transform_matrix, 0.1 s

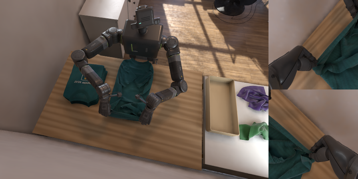R 626 -129 81, -7 -1 -100, 99 14 -7, 0, tips 15 36 125, 21 50 126, 2 50 127, -13 47 122, -28 49 109. L 625 121 80, -6 2 -100, -96 27 7, 0, tips 15 -42 125, 22 -50 125, 3 -50 126, -13 -47 122, -28 -49 110. Base. Camera 834 112 1070, -39 -9 -92, -21 98 -1
right matrix: -0.139 0.988 -0.067 0.626 0.990 0.139 -0.005 -0.129 0.004 -0.067 -0.998 0.081; gripper: 0.000; thumb: 0.015 0.036 0.125; index: 0.021 0.050 0.126; middle: 0.002 0.050 0.127; ring: -0.013 0.047 0.122; little: -0.028 0.049 0.109
left matrix: -0.276 -0.959 -0.062 0.625 -0.961 0.275 0.022 0.121 -0.004 0.066 -0.998 0.080; gripper: 0.000; thumb: 0.015 -0.042 0.125; index: 0.022 -0.050 0.125; middle: 0.003 -0.050 0.126; ring: -0.013 -0.047 0.122; little: -0.028 -0.049 0.110
base: 0.000 0.000 0.000

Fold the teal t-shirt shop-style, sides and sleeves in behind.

right matrix: -0.139 0.988 -0.067 0.624 0.990 0.139 -0.005 -0.129 0.004 -0.067 -0.998 0.079; thumb: 0.020 0.076 0.105; index: 0.018 0.028 0.115; middle: 0.005 0.037 0.119
left matrix: -0.276 -0.959 -0.066 0.624 -0.961 0.275 0.023 0.121 -0.004 0.070 -0.998 0.078; thumb: 0.020 -0.079 0.105; index: 0.018 -0.028 0.115; middle: 0.005 -0.040 0.120; ring: -0.012 -0.047 0.122; little: -0.028 -0.050 0.110
